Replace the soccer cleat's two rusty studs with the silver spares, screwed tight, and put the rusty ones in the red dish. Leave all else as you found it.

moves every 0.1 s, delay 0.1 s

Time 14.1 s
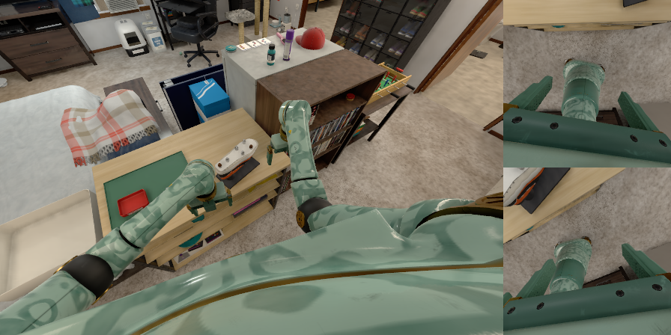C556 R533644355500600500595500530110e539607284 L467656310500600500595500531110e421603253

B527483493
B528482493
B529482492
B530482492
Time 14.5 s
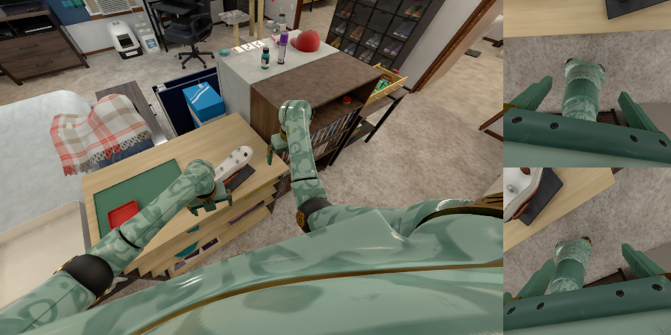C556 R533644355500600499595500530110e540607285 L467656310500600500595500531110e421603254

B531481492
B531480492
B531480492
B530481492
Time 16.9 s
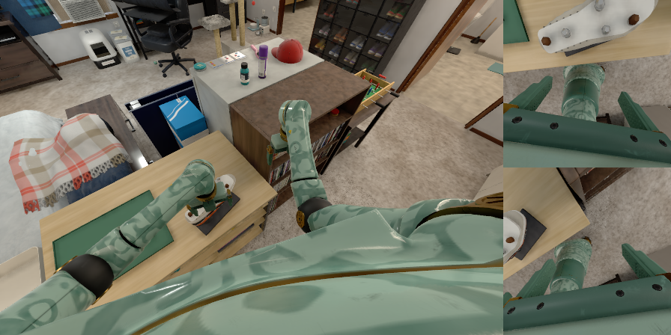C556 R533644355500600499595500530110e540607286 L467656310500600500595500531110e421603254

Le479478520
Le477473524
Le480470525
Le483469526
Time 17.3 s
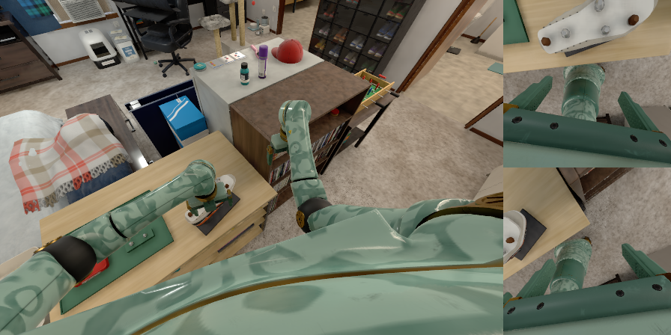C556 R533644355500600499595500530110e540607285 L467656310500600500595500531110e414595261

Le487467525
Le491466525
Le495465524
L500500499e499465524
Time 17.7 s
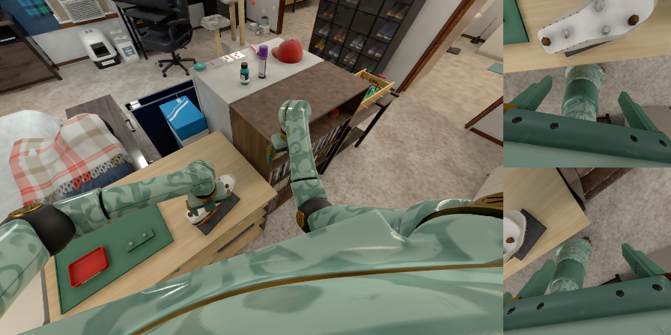C556 R533644355500600499595500530110e540607285 L467656310500600501595500531110e409582271

Le503465523
L499499499e504469519
Le503481511
L499499500
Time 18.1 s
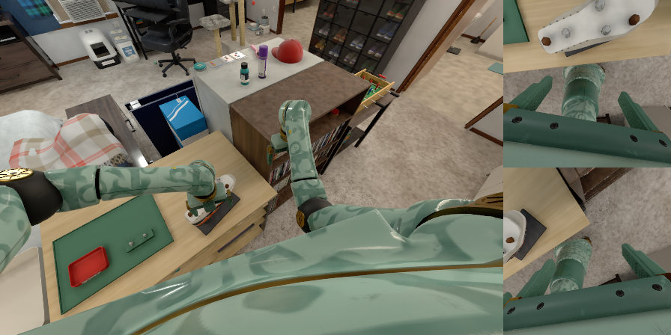C556 R533644355500600499595500530110e540607285 L467656310500600501595500531110e410568280

hold
hold
hold
Re510501502
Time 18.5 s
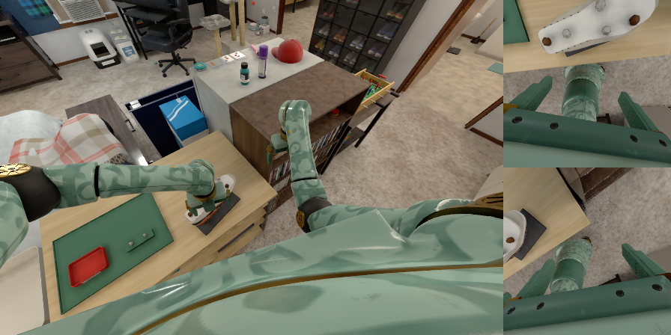C556 R533644355500600499595500530110e540607285 L467656310500600500595500531110e410566281

Re528503506
Re541502509
Re543500511
Re539496511
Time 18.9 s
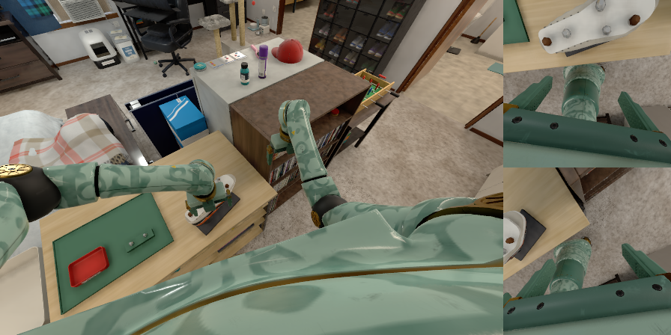C556 R533644355501600500595499530110e549607287 L467656310500600500595500531110e410566281

Re536493512
Re534491513
Re532489513
Re529487514
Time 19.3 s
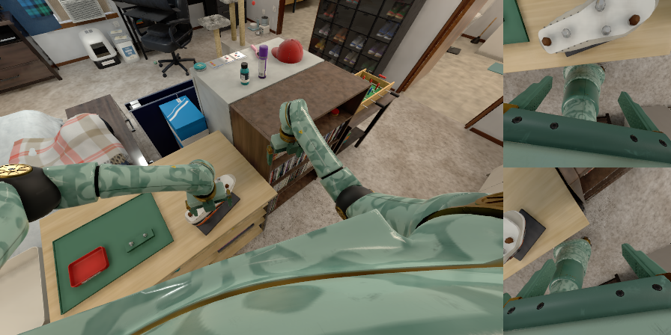C556 R533644355501600500595499530110e565605292 L467656310500600500595500531110e410566281

Re524487512
R500500499
hold
L500500499
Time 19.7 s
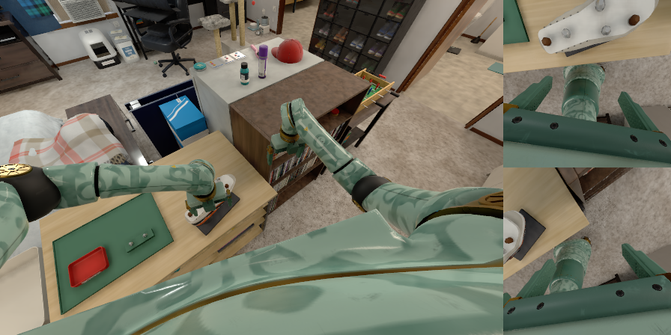C556 R533644355501600500595500530110e574600297 L467656310500600500595500531110e410566281

hold
hold
hold
L500499500
R499499499e504503504 Le499502502
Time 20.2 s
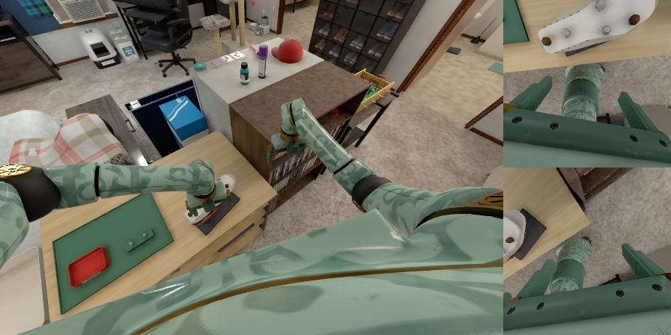C556 R533644355500600500595500530110e574600297 L467656310500600500595500531110e410566281

Re506505506 Le498503502
Re506507507 L500499499e497505502
R501498501e505508507 Le496504502
Re505510508 Le496506503
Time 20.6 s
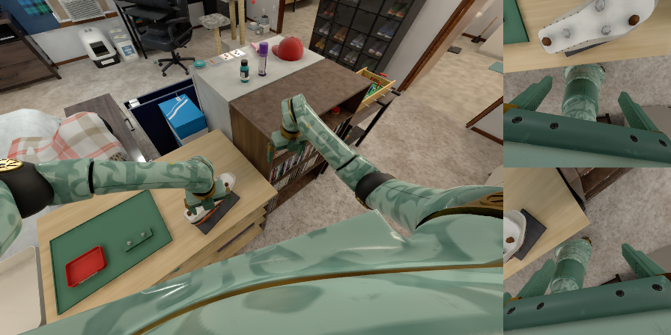C556 R533640355500600500595500530110e576598298 L467651310500600500595500531110e409563282

Re506510509 Le496506503
R500499499e506510509 Le496506503
Re506510509 Le496506503
Re506510510 Le497507503
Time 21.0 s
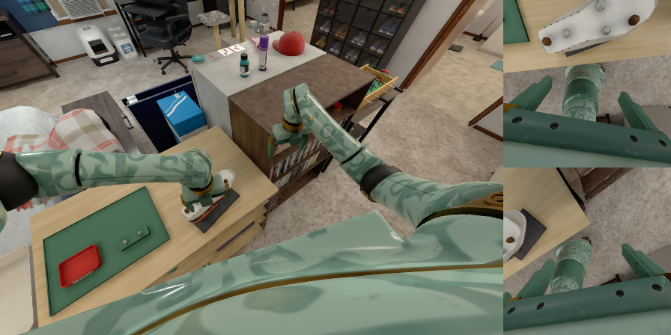C556 R533632354500600500595500530110e578596301 L467644309500600500595500531110e407559283

Re505511510 Le497507503
Re505511510 Le497507503
Re505510511 Le497507503
Re505509511 Le497507503
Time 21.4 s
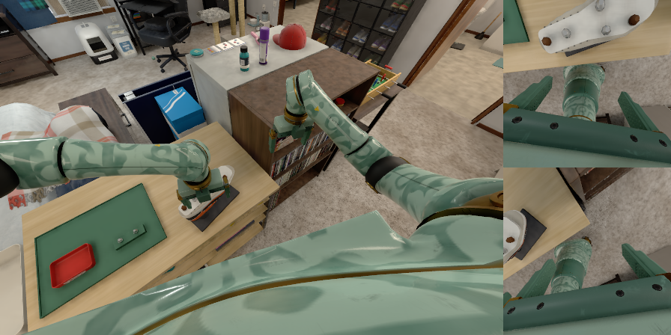C556 R533623354500600500595500530110e581590305 L467634309500600500595500531110e405552283

Re505509511 Le497507503
R500500500e505508511 L500500499e498507503
Re504507509 Le498506502
R500500499e503506507 Le499505502
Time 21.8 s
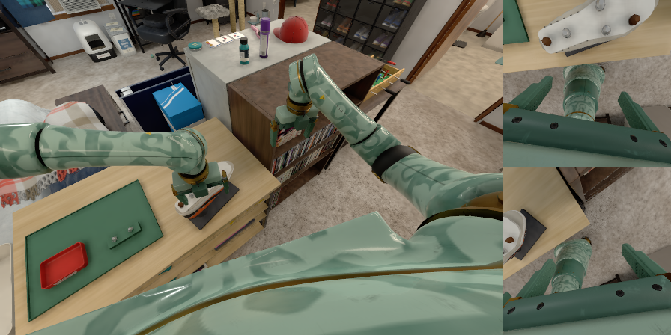C556 R533614353500600500595500530110e583585309 L467625308500600500595500531110e404545283

Re503505506 L500501500e500504502
Le499504501
R500500500
L500500500500500501500
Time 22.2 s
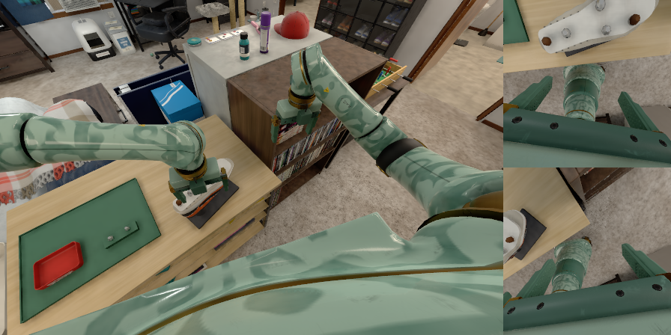C556 R533609352500600500595500530110e585582311 L468621308500600500595500531110e403543283

hold
L500500499
hold
hold
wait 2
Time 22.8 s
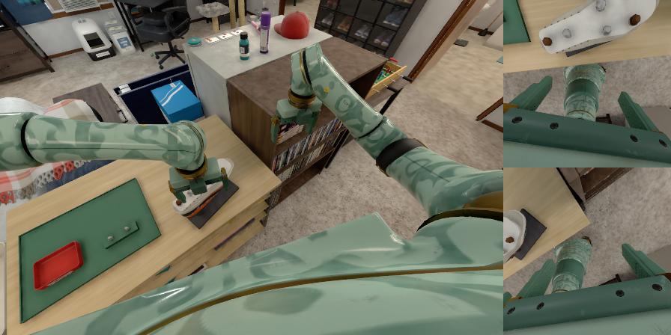C556 R533609353500600500595500530110e585583311 L468621308500600500595500531110e404542284

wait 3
Re501501502 Le499502500
Re502502504 L500499500e498503500
Re502503505 Le498503500
Re502503505 L500500500e498503501
hold
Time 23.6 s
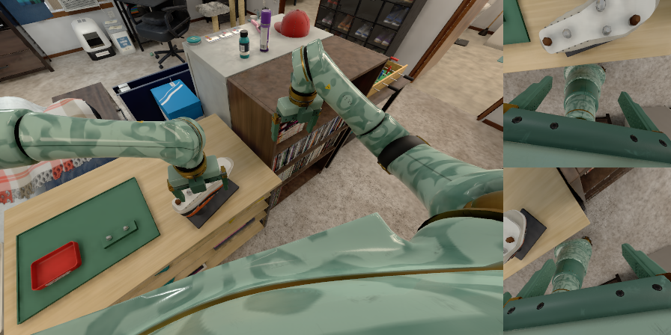C556 R533607352500600500595500530110e585581312 L468618307500600500595500531110e403541283

hold
hold
hold
hold
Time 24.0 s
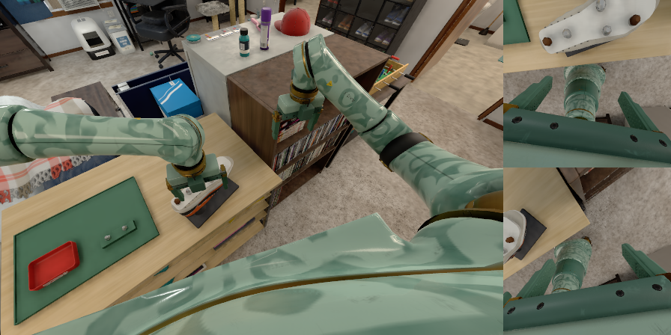C556 R534605352500600500595500530110e586580312 L468617307500600500595500531110e403540283

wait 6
R500500500
R500501500e500502501 Le499501500
hold
hold
hold
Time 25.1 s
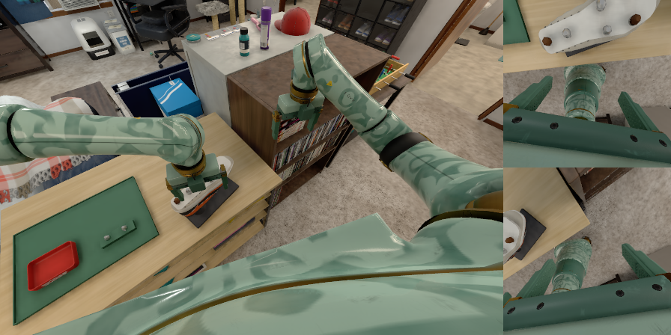C556 R533605352500600500595500530110e586580312 L468616307500600500595500531110e403540283

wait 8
R500500500
hold
hold
L497501500500522499460
L494502500499545499460
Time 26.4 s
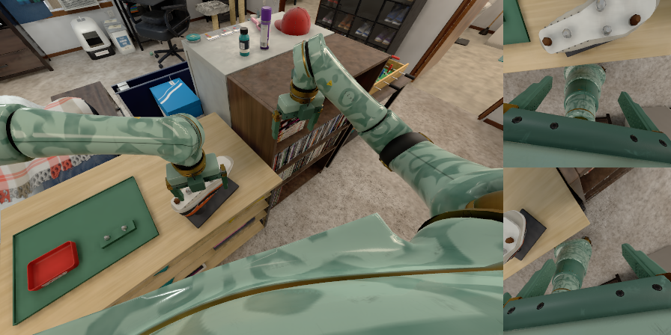C556 R534605352500600500595500530110e586580312 L468616307500600500595500531110e403540283

L491504501499555500460
L488506501500555500460
L486507502500556500469
L484508502500556500500
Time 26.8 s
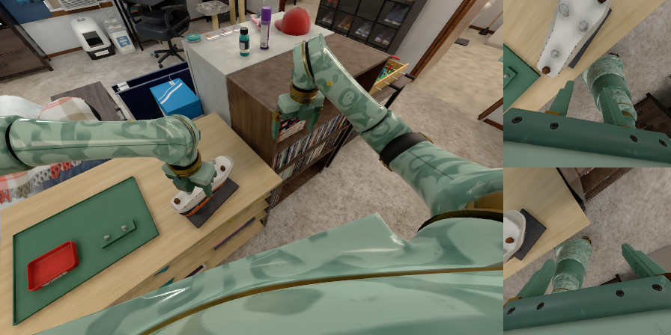C556 R534605352500600500595500530110e586580312 L464618308500600500592500461030e400545281

L481509502500556500500e486519487
L479510502500555500500
L478511503500556500500
L478511503500556500500
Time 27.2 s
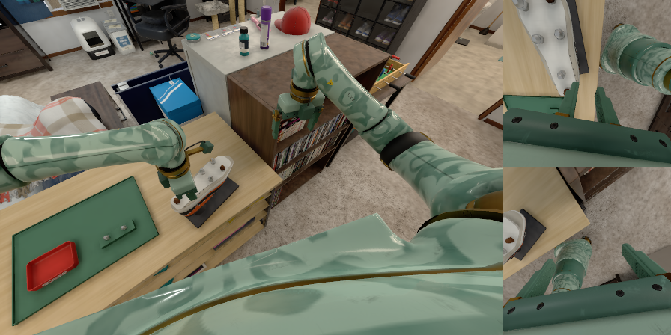C556 R534604352500600499595500530110e586579313 L456621308500600499536499407028e394552275

L479510502500556500500
L481509503500556500500
L483508503500556500500
L486507502500556500500
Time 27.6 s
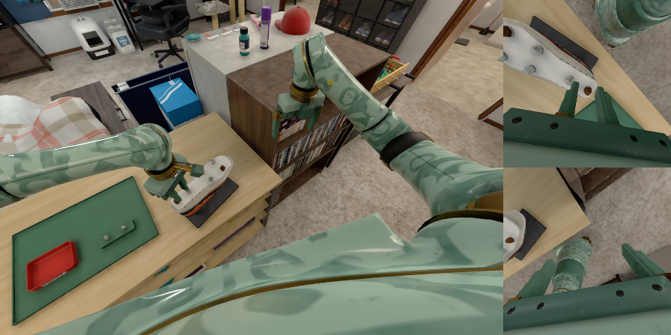C556 R534604352500600500595500530110e586579313 L448626310500600499457499410028e390557270

L488506501501555500500
L490505501501556500500
L491504501500556500500
L494503501500552500500
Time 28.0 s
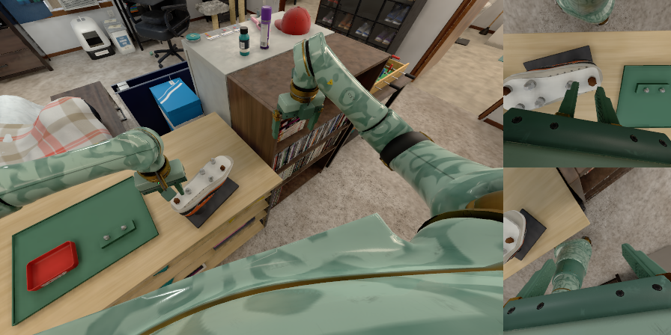C556 R534604352500600500595500530110e586579313 L442628311500600500405500469028e387561266

L497501500500533500500
L499500500500513500500
hold
hold
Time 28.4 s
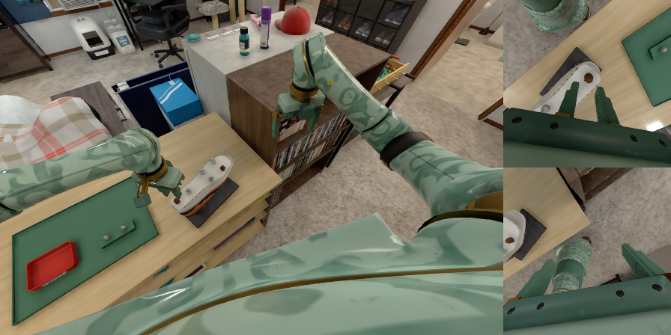C556 R534604352500600500595500530110e586579313 L440629311500600500402500519028e387563264

L499506498
L498514497500499500500
L498519497500498500500
L499520498
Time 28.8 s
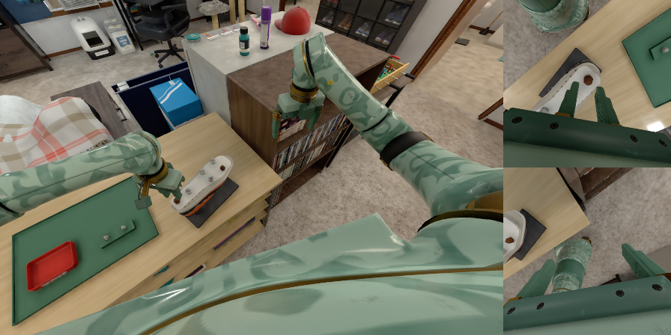C556 R534604352500600500595500530110e586579313 L440632310500600500402500519028e387564264

L499517499501498500500
L500512500
L500506500500499500500
hold
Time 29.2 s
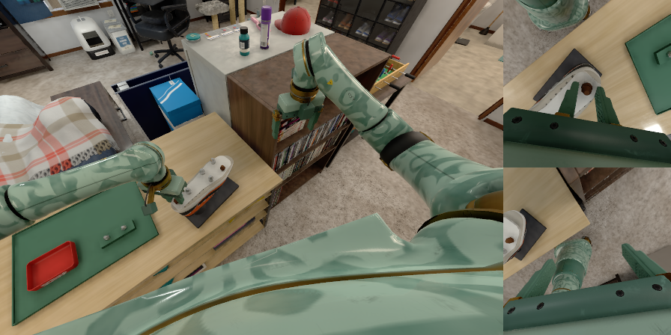C556 R534604352500600500595500530110e586579313 L439639310499600500401499516028e388568262

hold
L500499499500500500472
hold
hold
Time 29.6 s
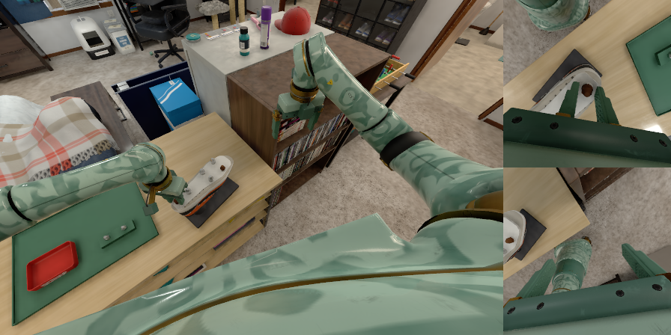C556 R534604352500600500595500530110e586579313 L440640310500600500401500516027e388569262

hold
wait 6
L500499499500477500500
L500499499501453500500
L500499499501442500500
